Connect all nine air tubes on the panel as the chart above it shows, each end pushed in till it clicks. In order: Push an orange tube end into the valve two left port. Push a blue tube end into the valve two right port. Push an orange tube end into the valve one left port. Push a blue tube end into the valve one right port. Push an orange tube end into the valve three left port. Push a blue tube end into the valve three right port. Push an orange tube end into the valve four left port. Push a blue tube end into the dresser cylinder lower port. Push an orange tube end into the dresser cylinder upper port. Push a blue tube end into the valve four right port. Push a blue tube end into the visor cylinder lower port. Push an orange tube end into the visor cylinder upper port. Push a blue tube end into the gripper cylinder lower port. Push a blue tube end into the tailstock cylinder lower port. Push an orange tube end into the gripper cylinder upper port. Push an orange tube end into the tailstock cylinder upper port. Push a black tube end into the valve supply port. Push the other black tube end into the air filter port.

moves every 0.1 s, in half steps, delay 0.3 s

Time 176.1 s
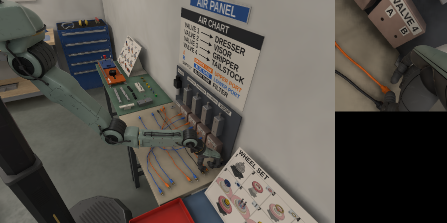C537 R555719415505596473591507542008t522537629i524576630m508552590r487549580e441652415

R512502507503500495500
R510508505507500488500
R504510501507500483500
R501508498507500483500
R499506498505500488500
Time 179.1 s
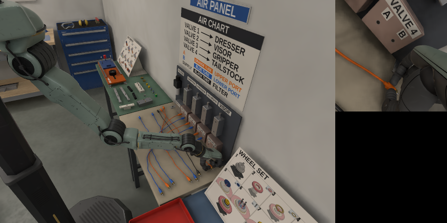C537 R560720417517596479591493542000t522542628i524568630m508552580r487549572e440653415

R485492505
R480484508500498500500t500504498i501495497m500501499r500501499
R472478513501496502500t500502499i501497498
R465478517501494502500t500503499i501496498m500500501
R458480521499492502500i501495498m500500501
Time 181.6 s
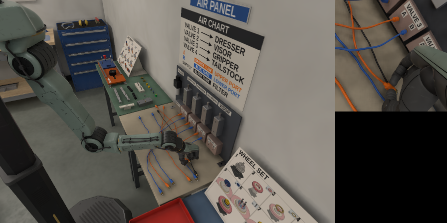C537 R533718423516597483573500568000t522542628i525568630m508554578r486552569e419663414

R503506495t500502499i500497498
Rm500500501r500500501
hold
hold
Rm500500501r500499501
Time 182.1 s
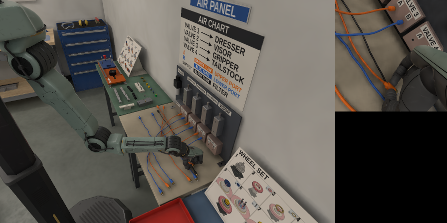C537 R535720420516597483573500568000t522542628i524568630m508554577r486552568e422662413

Rt500503499i501496498
R500502500t500502500i500498499
Rt500501500i500499500m500500499r500501499
Rt500499500i500501500
hold
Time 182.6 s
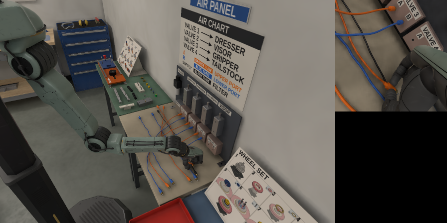C537 R535720420516597483573500568000t522542628i525568630m508554578r487551569e422662413

Rt500498500i500501500
Ri500501500
R501500502t500495501i499505500
Rt501491502i499509500m500499505r500498505
Rt500489502i498511500m500500507r500499506
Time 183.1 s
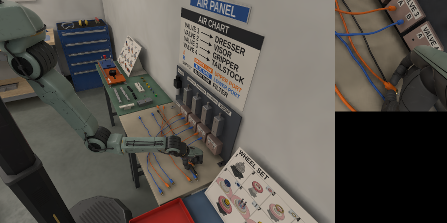C537 R535720420516597483573500568003t522539628i524570630m508554577r486552568e422662413

Rt500493501i499509500m500500507r500499506
Rt500498499m500500507r500499506
Rr500498505
R500498500m500500503
R500494500
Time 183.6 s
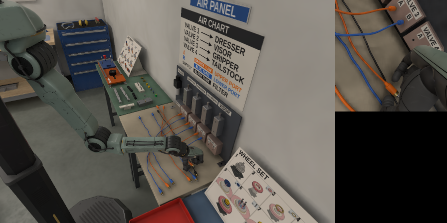C537 R535720421516597483573500568020t522529630i523582630m508553585r487550575e422662413

R500486500r500500501
R500480500m500500501
R500478500500504500500
R500480500502512501500
R500486500505520503500
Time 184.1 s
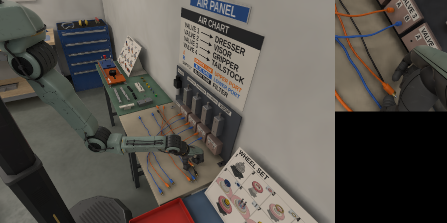C537 R536717421516597483573500568020t522529629i523584630m508553589r487548580e422662413

R499492498506528505500
R499496498506532505500
R498498499507532504500
R498498499507534504500
R498496499507534504500
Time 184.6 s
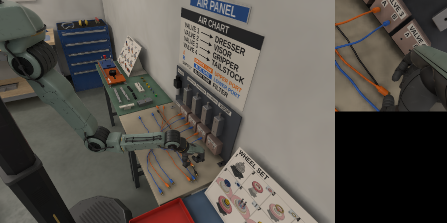C537 R535714420510598484584500554020t522529629i523584630m508553590r487548580e421663414

R498496501507532502500
R498498501507532502500
R496496501507534502500
R496496499509534502500
R498498499508532500500
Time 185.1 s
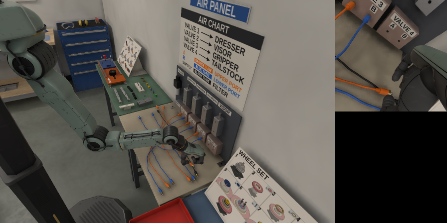C537 R534713420503599489597500525020t522529629i523584630m508553590r487548580e419664416

R498498499508532500500
R496498501508532500500
R494498502506532500500
R496498501506532498500
R496496501508532498500
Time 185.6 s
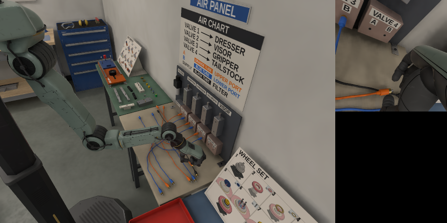C537 R533712420500600498600500492020t522529629i523584630m508553590r487548580e417664417

R496496499508534498500
R498498499508534498500
R496498501508532498500
R496498501505532496500
R496498501505532496500
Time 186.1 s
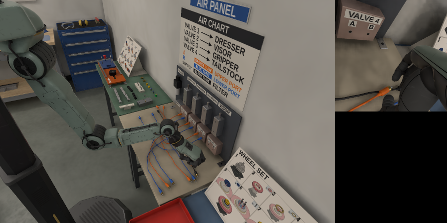C537 R532712421503600506591500458020t522529629i523584630m508553590r487548580e416665419

R496498501507532496500
R496498499506534494500
R496498501505534494500
R494498502505532494500
R496498501505532494500
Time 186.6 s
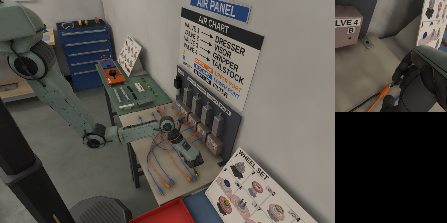C537 R532711421510599510573500432020t522529629i523584630m508553590r487548580e416665421

R497500503505534494500
R495498504505534494500
R495498504504532493500
R496498501502532493500
R494498502502534493500
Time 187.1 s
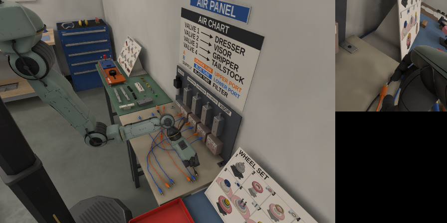C537 R531710422520597510547500412020t522529629i523584630m508553590r487548580e417664423

R495498504502534493500
R497500503502534493500
R496500501502532491500
R496500501500532492500
R497498503500532494500
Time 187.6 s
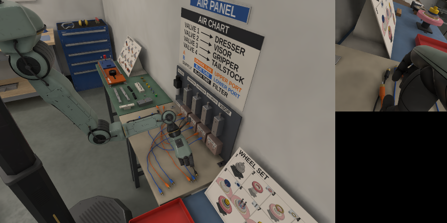C537 R530710422529596506520500402020t522529629i523584630m508553590r487548580e420663426

R495500504500530494500
R495502504500528494500
R496502501499524496500
R496502501499516496500
R498502501499508498500
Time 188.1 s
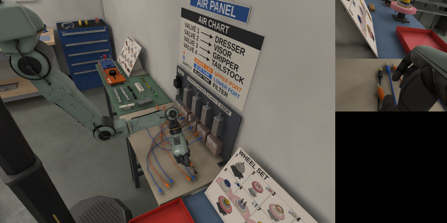C537 R529710422537593495487500401020t522529629i523584630m508553590r487548580e425660430

R498504501
hold
hold
R508508498500504500500t500501500i500499500
R517516493500510500500
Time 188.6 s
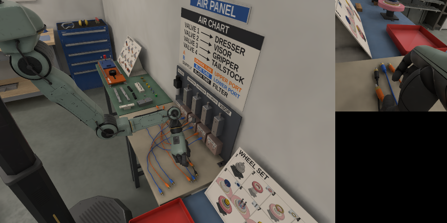C537 R528710422538592491479500402020t522529629i523584630m508553590r487548580e427659431

R523522493500514500500t500503499i500497499m500500499r500500499
R524524495500514500500t500501500i500500501m499500500r500500499
R516522497t500502499i500498499m500500499
R505518496502502499500t500500501i500499500m500500501r500500501
R499516498t500501500i500498500m500499500
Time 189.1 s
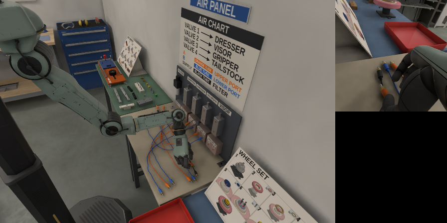C537 R532714421538592488471499404017t523531628i523582630m508553589r487548579e433656432

R500514500t500503499i501496499m500500498r500500498
R500514500t499500500i500500501m499500500r500501500
R500512500t500499501i500502501m500500501r500500501
R500506500t500498501r500500501
hold
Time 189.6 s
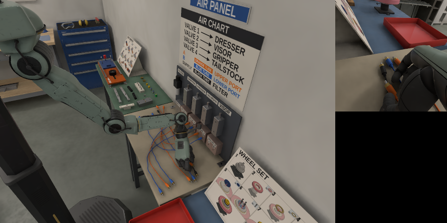C537 R534719420538592488469500405013t523533628i523579630m508552588r487548579e437653433

hold
hold
hold
hold
Ri499500500
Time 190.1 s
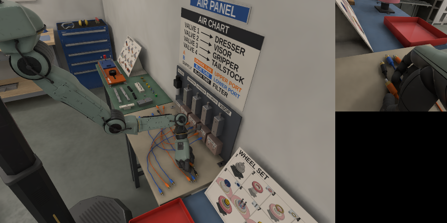C537 R534721420538592488469500405016t522532629i523581631m508552590r487549580e437653433

Rt500503500i500497500
R501502502t500505500i501495500
Ri501495500
hold
hold
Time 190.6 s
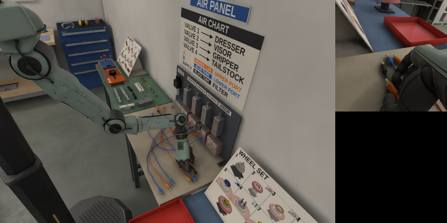C537 R534721421538592488469500405012t523534629i523578631m508552590r487549580e437653433

R499502498t500499500
Rt500500499i500497499m500500499r500500499
Rt500503498i501494497m500499496r500500496
Rt500505498i501493497
Rt499502499i500497499m500500496r500500496
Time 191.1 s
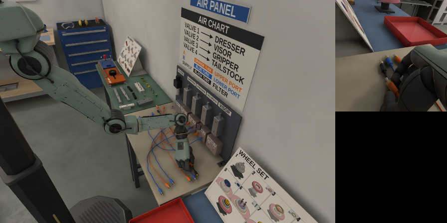C537 R534721421538592488469500405009t523536629i524576631m508552590r487549580e437653433

Rt500500501i500500501m500500496r500500497
Rt500499501r500500497
R500502500t500500501i500499501m500501497r500501498
Rt500501500m500501499
R500502500m500501500r500501500
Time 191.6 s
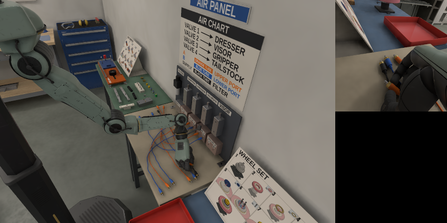C537 R534721420537592488469500405004t523538628i525571629m508552583r487549573e437653433

Rm500500502r500500502
Rm500500503
Rm500500503r500499503
Rm500500503
Rr500500502
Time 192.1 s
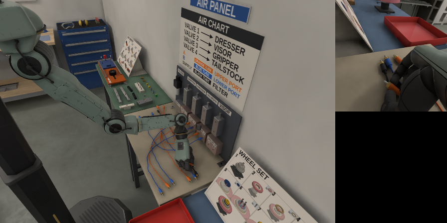C537 R534721421538592488469500405004t523538628i524571630m508552583r487550574e437653433

Rt500503499i501497499r500500501
Rt500505499i501495498m500500498r500500498
Rt500507498i501493497m500500496r500500497
Rr500500497
Rt501506498i501494498m500500496r500501497
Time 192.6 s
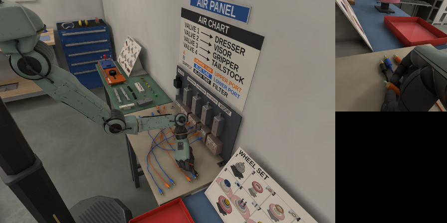C537 R534721421538592488469500405002t523539628i525570630m508552586r487549576e437653433

Rt501506498m500500496r500501497
Ri501494498r500501497
Rt501507498i501493497m500500497r500501497
Rm500501497r500501497
hold
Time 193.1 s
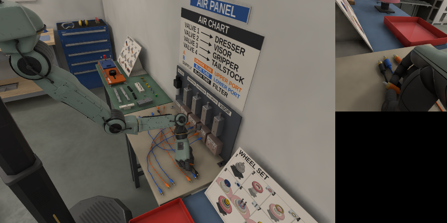C537 R534721421538592488469500405001t522541628i525568630m508552579r487550571e437653433

hold
hold
hold
hold
hold
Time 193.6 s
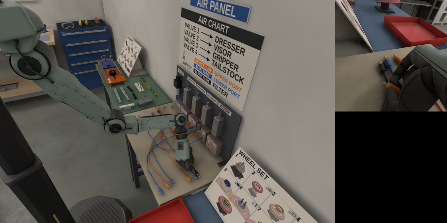C537 R534721421538592488469500405001t522541628i525568630m508553576r487551568e437653433

hold
Rt501506498i501494498m500500501r500500501
R499500498t501503499i500499499m500499506r500499505
Rt500499500i499504500m500501509r500498510
Rt500498501i499506500m500501509r500498510
R498500501m500500503
R497500503i499503501m500500503
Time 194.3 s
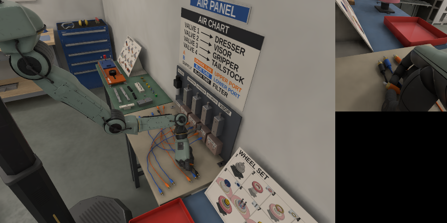C537 R534721420537592488469500405001t522540628i525569630m508553580r487550571e437653433

R495502504r500500501
R495504504m500500502
R497504503t500499501m500500502
Rm500499502
Rt499498501
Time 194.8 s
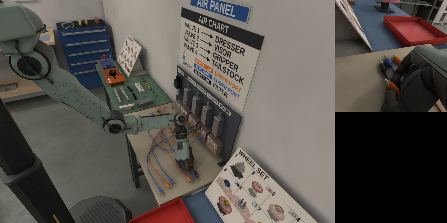C537 R533721421538592488469500405006t523539629i524575631m508553587r487549579e436653433

hold
hold
hold
hold
Rt499500500i500498499
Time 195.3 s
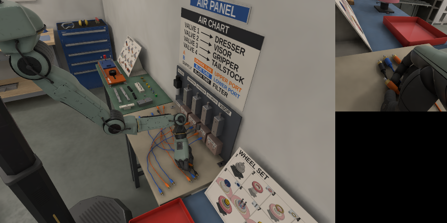C537 R533721421538592488469500405005t523539629i524575631m508552590r487549580e436654433

Rt499504500i500495500
hold
Rt499500500i501495500
Rt500501499i501498498
Rt500504498i501495497m500500497r500500497
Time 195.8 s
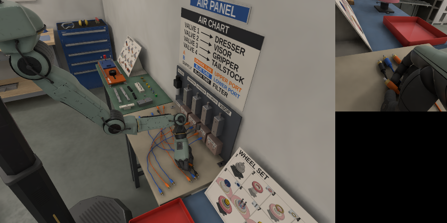C537 R533721421538592488469500405002t523541628i524572631m508552590r487549580e436654433

Rt501507497i501493496m500499496r500500496
R500502500m500500496
Ri501494498m500500496r500500497
Rm500500496r500500497
Ri501495498m500500496r500500497
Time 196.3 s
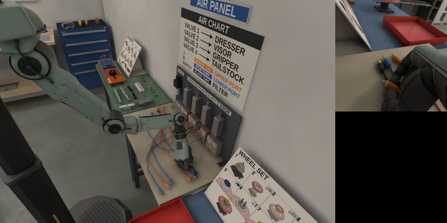C537 R533721421537592488469500405000t523542627i525569629m508552586r487549576e436654433

Rt500506498i501494498m500500496r500501497
Ri501495498m500500496r500501497
Rt501507498i501494497m500500496r500501497
Ri501493497m500501497r500501497
hold
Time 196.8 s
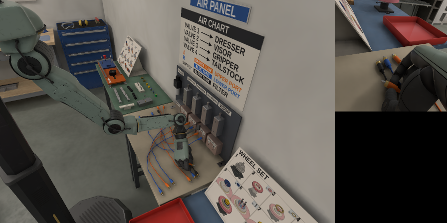C537 R532721421537592488469500405000t523542628i525569630m508552580r487549572e436654433

Rm500501499r500501498
hold
hold
hold
hold
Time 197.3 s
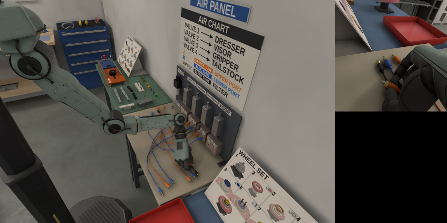C537 R532721421537592488469500405000t522542628i524569630m508554576r487551568e436654433

hold
hold
hold
hold
hold
hold
